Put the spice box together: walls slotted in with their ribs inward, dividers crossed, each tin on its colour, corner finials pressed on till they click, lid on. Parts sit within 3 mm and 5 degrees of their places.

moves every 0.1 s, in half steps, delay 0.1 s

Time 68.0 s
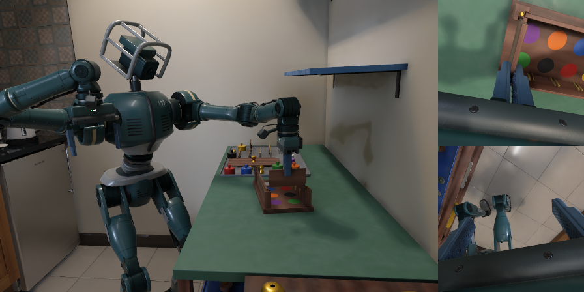C512 R414547454500600501420500440110e343517457 L553581483500600500499500600004e530539553

L500522500
L500522500
L500526500
L500532500
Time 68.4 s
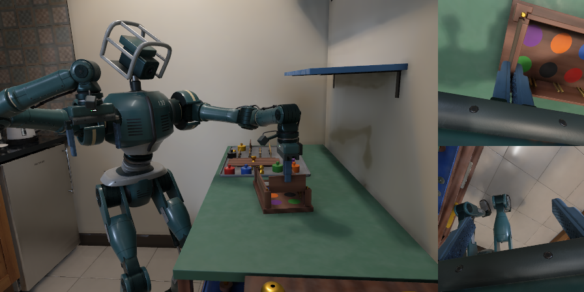C512 R414547454500600501420500440110e343517457 L553586483500600499499501600004e531542554

L498538501
L498542501
L500540500
L498530501
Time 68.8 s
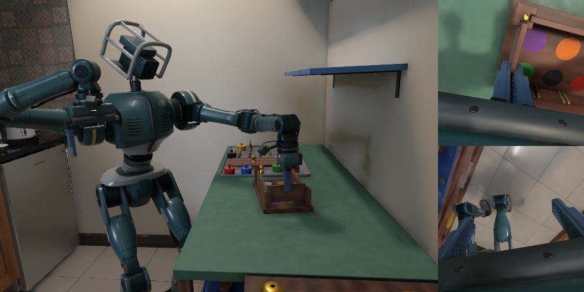C512 R414547454500600501420500440110e343517457 L553595483500600499499501600004e530547554

L498518501
hold
L497504499
hold
